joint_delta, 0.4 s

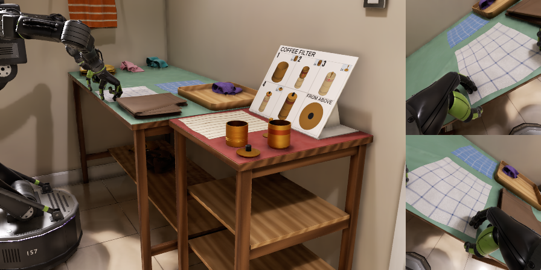R joints 84 53 -112 121 41 -57 90, 424 -164 799, -13 14 -98, 99 1 -13, 39, tips 15 20 125, 24 74 126, 6 73 125, -10 41 66, -21 39 59. L joints 85 34 -113 118 40 -66 105, 421 66 799, -12 -14 -98, -99 -1 12, 38, tips 15 -20 124, 23 -74 125, 6 -74 125, -10 -40 66, -22 -39 60. Torso joints 383. Base. Camera -59 -2050 1243, 43 84 -31, 89 -46 -1

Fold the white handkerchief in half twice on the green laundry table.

R505507487525493491516501t500500500i500500500m500502501r500500500l500500500 L497503498521498487512501t500500500i500500501m500499502r500500499l501500500 T497 B500500500
